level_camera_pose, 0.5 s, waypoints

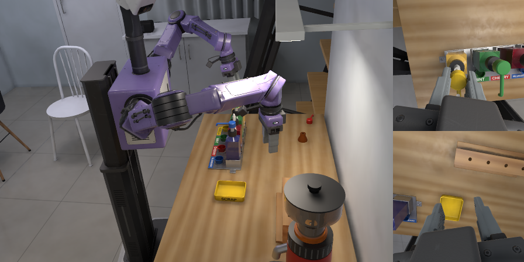R 179 674 1011, 0 100 0, 15 0 -99, 50. L 113 673 1483, 23 97 -11, -44 0 -90, 26. Base. Camera 905, -5 51 86, 100 10 0
R545668503500600500515500401050 L528668621523597489456500410026 B500500500

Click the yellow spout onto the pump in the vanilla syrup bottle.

L529677621524597489456501410000
